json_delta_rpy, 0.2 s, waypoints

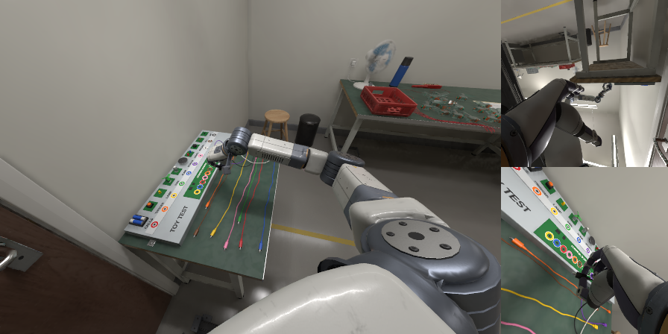R 639 -186 867, 24 -19 -95, 70 72 4, 1, tips 18 34 107, 20 54 109, 6 44 63, -10 41 57, -22 41 52. L 92 277 676, 68 -20 70, -24 85 47, 96, tips 15 12 123, 21 -106 124, 4 -106 125, -13 -107 122, -28 -104 102. Base. Head -30 44. Camera 121 -41 1376, 62 -35 -70, -50 -87 0

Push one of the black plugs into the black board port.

{"right": {"position": {"x": 68.9, "y": -7.4, "z": 5.1}, "rotation": {"roll": -15.7, "pitch": -16.4, "yaw": 2.3}, "grip": 0.00, "thumb": {"thumb_x": 0.5, "thumb_y": 9.4, "thumb_z": -5.2}, "index": {"index_x": 0.6, "index_y": -11.5, "index_z": -7.8}, "middle": {"middle_x": 0.0, "middle_y": 0.2, "middle_z": -0.4}, "ring": {"ring_x": 0.0, "ring_y": 2.0, "ring_z": -1.0}, "little": {"little_x": 0.6, "little_y": -0.7, "little_z": 0.4}}, "left": {"position": {"x": 0.0, "y": 0.2, "z": 0.0}}, "head": {"pan": 0.1, "tilt": 0.0}}
